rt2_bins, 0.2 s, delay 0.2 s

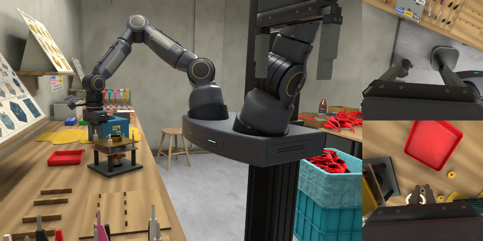R 461 -329 70, 0 0 -100, 31 -95 0, 14. L 299 438 343, 0 0 -100, 0 -100 0, 110. Base. Camera 654 744 337, -46 -87 -17, -88 47 2

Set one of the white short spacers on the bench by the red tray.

0 128 128 116 128 128 128 255 128 128 128 128 128 128 0 128 128 128
